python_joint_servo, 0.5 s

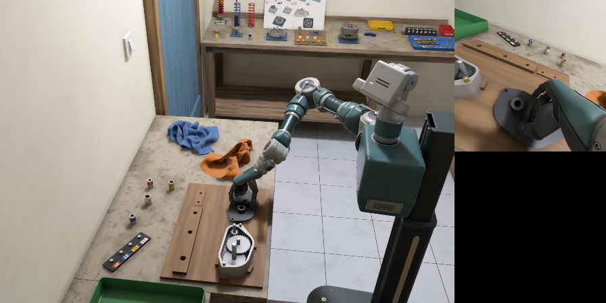R joints 86 50 -107 125 -142 50 -83, 480 -26 39, -3 37 -93, 100 9 0, 34, tips 15 14 124, 14 82 124, 6 45 63, -10 43 55, -22 42 50. Torso joints 602. Base. Camera 273 1161 1128, 18 -79 -58, -98 -21 -1
arm.servo_j([1.507, 0.880, -1.867, 2.177, -2.482, 0.866, -1.441])
arm.gripper.move(0.034)
arm.move_thumb(0.015, 0.014, 0.124)
arm.move_index(0.014, 0.082, 0.124)
arm.move_middle(0.006, 0.045, 0.063)
arm.move_ring(-0.010, 0.043, 0.055)
arm.move_little(-0.022, 0.042, 0.050)
torso.move(0.602)
base.move(0.000, 0.000, 0.000)

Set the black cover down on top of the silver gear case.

arm.servo_j([1.651, 0.736, -1.755, 2.209, -2.276, 1.044, -1.394])
arm.gripper.move(0.019)
arm.move_thumb(0.019, 0.058, 0.109)
arm.move_index(0.022, 0.030, 0.104)
arm.move_little(-0.021, 0.041, 0.051)
